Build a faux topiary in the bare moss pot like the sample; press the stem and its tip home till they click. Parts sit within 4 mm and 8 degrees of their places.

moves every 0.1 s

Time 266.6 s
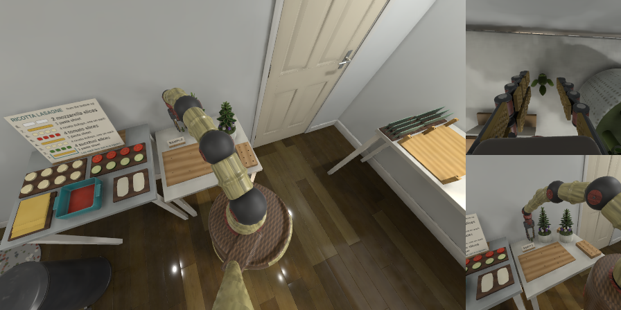C560 R405729446500600500590500543042e457611367

R501498498500500500487
hold
R500498499
R500498499500500500492
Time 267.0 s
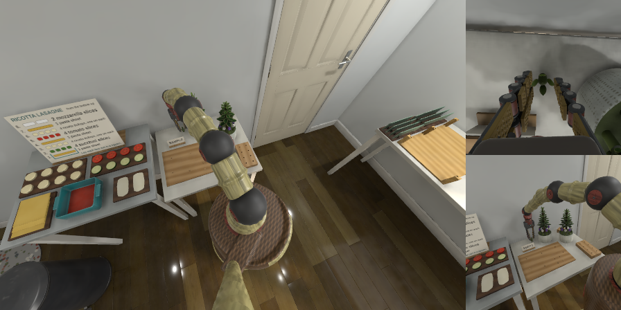C560 R405729446500600500590500543033e457611367

hold
hold
R501498498501500500504
hold
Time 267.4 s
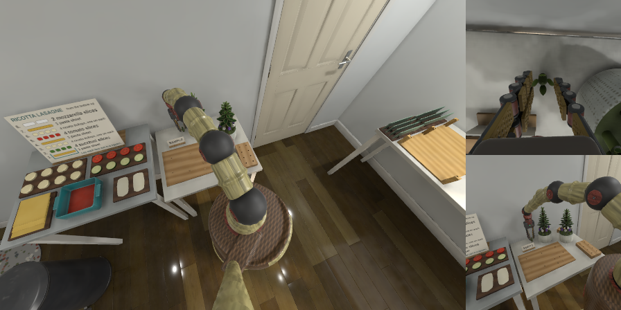C560 R405729446500600500590500543032e457611367

R501498498500500500500
hold
hold
hold
hold
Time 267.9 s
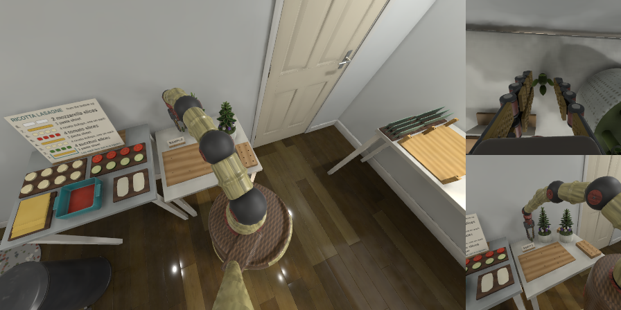C560 R405729446500600500590500543032e457611367

R500494498
R500488498
R501478498
R502470497
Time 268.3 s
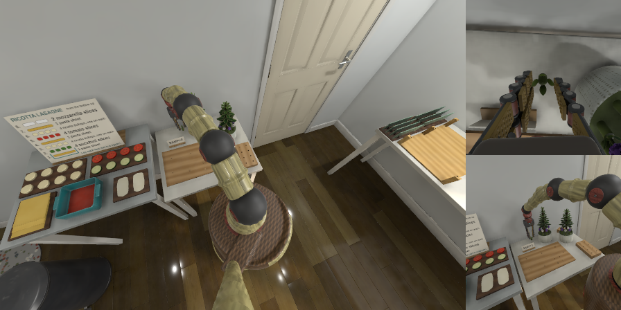C560 R405723446500600500590500543032e458608366

R504459495
R506453492
R509448488
R513448483
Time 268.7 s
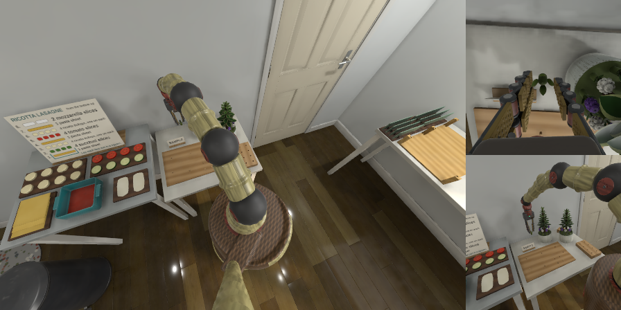C560 R408703442500600501590500543032e461593362

R517450479499501500500
R521454475
R524458470499501499500
R527463466
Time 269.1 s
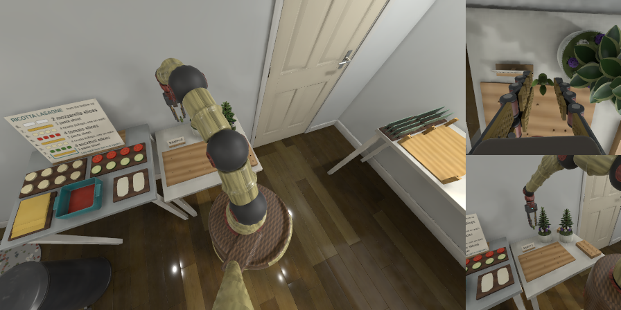C560 R417685431499600501591500542032e469573352

R530468464499501499500
R532471463
R535472465499502499500
R537471469
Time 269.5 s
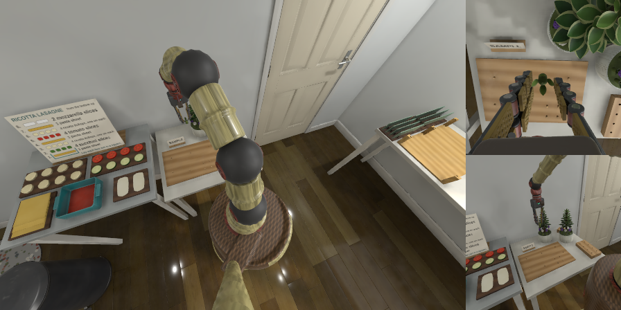C560 R431673417500600501591500540032e479557338

R540470476
R543469484499501499500
R545468494
R545468503499501499500
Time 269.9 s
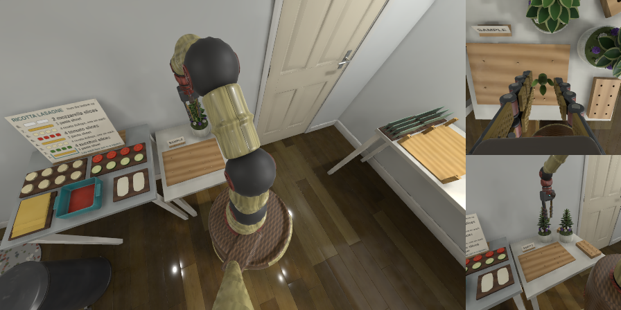C560 R449660412500600501592500540032e490547327

R544470513
R543472521500501499500
R541473527
R540474530500501499500e510505515
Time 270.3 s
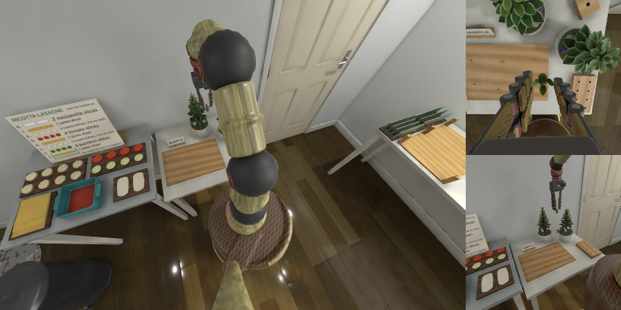C560 R467648422500600500592500539032e498544327

R539477532e510507519
R539480531e510507520
R535485528e509507520
R530493523e507509520
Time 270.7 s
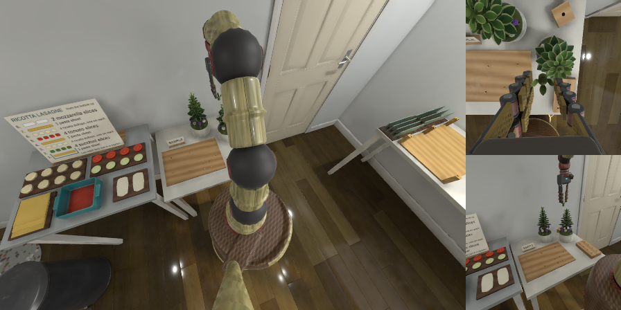C560 R482641435500600499592500538032e502546334

R521501516e505509517
R514508510e503508513
R507508504e501506509
R502504500e500504506
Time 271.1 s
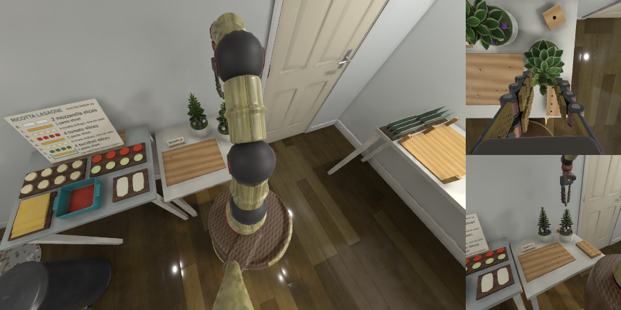C560 R487644439500600500592500538032e504548338

R500500498e499503504
R500499498e499502504
Re500502504
hold
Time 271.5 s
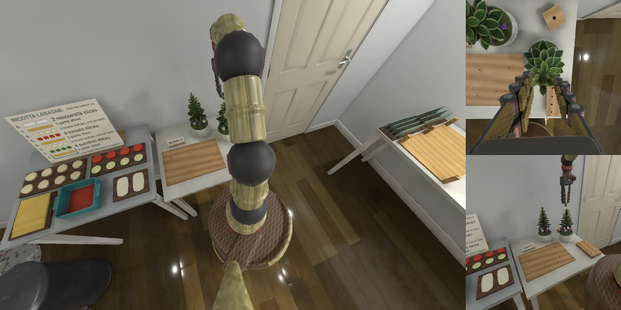C560 R487645439500600500592500538032e504548339

R501499498
R503498496
R505499494
R505502493
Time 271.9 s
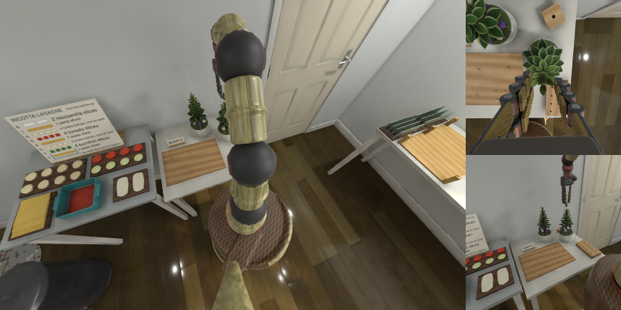C560 R488645438500600500592500538032e504548338

R504506494
R502508496
R501507498
R500507498
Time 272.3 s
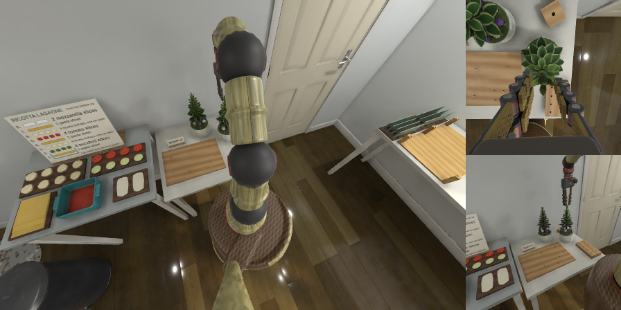C560 R489649437500600500592500538032e505548338

R500506498
R501504498
R501502498
hold
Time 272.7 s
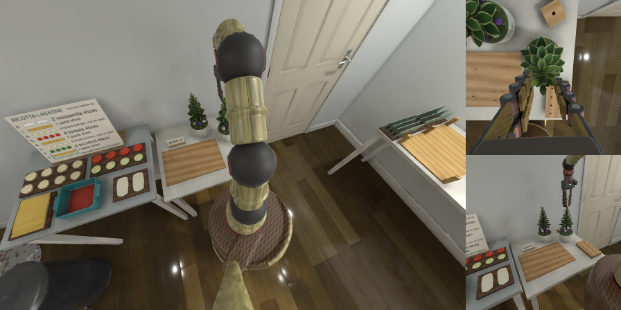C560 R489651437500600500592500538032e505549338

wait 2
R500503499
R500507499
R500509498
R500510499
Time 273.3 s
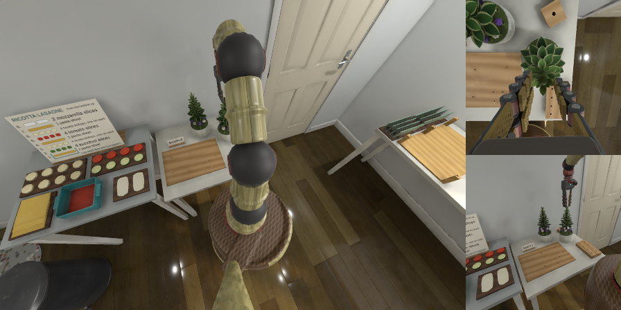C560 R489652438500600500592500538032e504549340

R501510499
hold
hold
R501507498
